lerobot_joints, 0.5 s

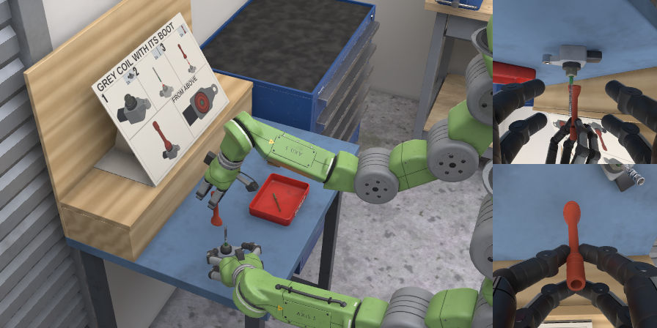R joints 0 18 25 66 141 106 69, 669 -225 137, 37 -9 -92, 24 97 0, 3, tips 18 -9 145, 18 9 146, -18 5 145, -18 -5 145. L joints -12 -10 52 42 74 -61 -148, 580 -82 94, 40 -77 -50, 89 46 0, 55, tips 19 35 147, 18 -36 146, -18 -35 146, -18 35 146. Torso joints 835. Camera 315 924 1241, 17 -75 -64, -98 -22 0
{"right_j1.pos": 0.4, "right_j2.pos": 17.9, "right_j3.pos": 25.5, "right_j4.pos": 66.1, "right_j5.pos": 141.1, "right_j6.pos": 106.1, "right_j7.pos": 69.2, "right_grip.pos": 2, "right_thumb_x.pos": 18.2, "right_thumb_y.pos": -9.2, "right_thumb_z.pos": 145.2, "right_index_x.pos": 18.4, "right_index_y.pos": 9.3, "right_index_z.pos": 146.1, "right_middle_x.pos": -18.4, "right_middle_y.pos": 4.6, "right_middle_z.pos": 144.7, "right_ring_x.pos": -18.4, "right_ring_y.pos": -4.7, "right_ring_z.pos": 144.6, "left_j1.pos": -12.3, "left_j2.pos": -10.5, "left_j3.pos": 52.1, "left_j4.pos": 41.5, "left_j5.pos": 73.6, "left_j6.pos": -61.5, "left_j7.pos": -147.8, "left_grip.pos": 43, "left_thumb_x.pos": 18.8, "left_thumb_y.pos": 35.2, "left_thumb_z.pos": 146.6, "left_index_x.pos": 18.4, "left_index_y.pos": -35.6, "left_index_z.pos": 146.2, "left_middle_x.pos": -18.4, "left_middle_y.pos": -35.3, "left_middle_z.pos": 146.3, "left_ring_x.pos": -18.4, "left_ring_y.pos": 35.2, "left_ring_z.pos": 146.3, "t1.pos": 834.9}

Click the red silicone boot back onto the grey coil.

{"right_j1.pos": -4.6, "right_j2.pos": 13.5, "right_j3.pos": 36.8, "right_j4.pos": 71.4, "right_j5.pos": 128.7, "right_j6.pos": 125.3, "right_j7.pos": 61.9, "right_grip.pos": 0, "right_thumb_x.pos": 18.2, "right_thumb_y.pos": 16.7, "right_thumb_z.pos": 129.4, "right_index_x.pos": 18.4, "right_index_y.pos": -29.3, "right_index_z.pos": 118.9, "right_middle_x.pos": -18.4, "right_middle_y.pos": -30.8, "right_middle_z.pos": 118.1, "right_ring_x.pos": -18.4, "right_ring_y.pos": 30.6, "right_ring_z.pos": 118.1, "left_j1.pos": -12.3, "left_j2.pos": -10.5, "left_j3.pos": 52.1, "left_j4.pos": 41.5, "left_j5.pos": 73.6, "left_j6.pos": -61.5, "left_j7.pos": -147.8, "left_grip.pos": 44, "left_thumb_x.pos": 18.0, "left_thumb_y.pos": 35.5, "left_thumb_z.pos": 146.7, "left_index_x.pos": 18.4, "left_index_y.pos": -36.2, "left_index_z.pos": 146.4, "left_middle_x.pos": -18.4, "left_middle_y.pos": -36.2, "left_middle_z.pos": 146.4, "left_ring_x.pos": -18.4, "left_ring_y.pos": 36.1, "left_ring_z.pos": 146.4, "t1.pos": 834.9}
